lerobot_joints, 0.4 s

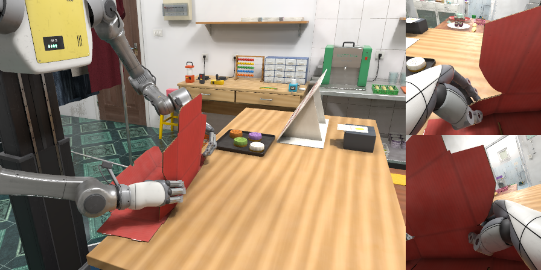R joints 10 36 -54 91 23 9 69, 537 -73 902, 7 89 -46, 97 6 25, 0, tips 21 60 128, 25 73 135, 7 69 135, -12 65 131. L joints -2 38 -37 114 9 -46 84, 506 189 903, 10 -60 -79, -94 -31 11, 15, tips 16 -35 134, 25 -66 136, 7 -67 135, -11 -67 131. Torso joints 915. Base. Camera 943 -759 1366, -38 85 -35, 91 41 -1
{"right_j1.pos": 10.5, "right_j2.pos": 35.9, "right_j3.pos": -53.9, "right_j4.pos": 91.0, "right_j5.pos": 22.6, "right_j6.pos": 8.6, "right_j7.pos": 68.9, "right_grip.pos": 0, "right_thumb_x.pos": 20.7, "right_thumb_y.pos": 60.1, "right_thumb_z.pos": 127.6, "right_index_x.pos": 24.5, "right_index_y.pos": 73.4, "right_index_z.pos": 135.1, "right_middle_x.pos": 6.7, "right_middle_y.pos": 68.7, "right_middle_z.pos": 134.6, "right_ring_x.pos": -11.6, "right_ring_y.pos": 64.6, "right_ring_z.pos": 130.7, "left_j1.pos": -1.7, "left_j2.pos": 37.6, "left_j3.pos": -37.4, "left_j4.pos": 114.2, "left_j5.pos": 9.1, "left_j6.pos": -45.7, "left_j7.pos": 83.8, "left_grip.pos": 15, "left_thumb_x.pos": 15.9, "left_thumb_y.pos": -34.9, "left_thumb_z.pos": 134.4, "left_index_x.pos": 25.1, "left_index_y.pos": -66.0, "left_index_z.pos": 135.5, "left_middle_x.pos": 6.6, "left_middle_y.pos": -66.9, "left_middle_z.pos": 135.3, "left_ring_x.pos": -11.1, "left_ring_y.pos": -66.9, "left_ring_z.pos": 131.4, "t1.pos": 914.7, "forward.pos": 0.0, "left.pos": 0.0, "turn_left.pos": 0.0}

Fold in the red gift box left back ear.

{"right_j1.pos": 10.1, "right_j2.pos": 35.5, "right_j3.pos": -53.9, "right_j4.pos": 90.3, "right_j5.pos": 22.8, "right_j6.pos": 8.4, "right_j7.pos": 68.8, "right_grip.pos": 0, "right_thumb_x.pos": 21.6, "right_thumb_y.pos": 74.9, "right_thumb_z.pos": 118.7, "right_index_x.pos": 22.4, "right_index_y.pos": 53.2, "right_index_z.pos": 128.3, "right_middle_x.pos": 5.9, "right_middle_y.pos": 59.1, "right_middle_z.pos": 130.8, "right_ring_x.pos": -11.4, "right_ring_y.pos": 61.6, "right_ring_z.pos": 129.7, "left_j1.pos": -1.6, "left_j2.pos": 37.7, "left_j3.pos": -37.4, "left_j4.pos": 114.1, "left_j5.pos": 9.2, "left_j6.pos": -45.7, "left_j7.pos": 83.8, "left_grip.pos": 1, "left_thumb_x.pos": 17.4, "left_thumb_y.pos": -41.4, "left_thumb_z.pos": 134.4, "left_index_x.pos": 25.1, "left_index_y.pos": -56.8, "left_index_z.pos": 135.6, "left_middle_x.pos": 6.6, "left_middle_y.pos": -58.6, "left_middle_z.pos": 135.3, "left_ring_x.pos": -11.1, "left_ring_y.pos": -58.6, "left_ring_z.pos": 131.5, "t1.pos": 914.0, "forward.pos": 0.1, "left.pos": 0.0, "turn_left.pos": 0.0}
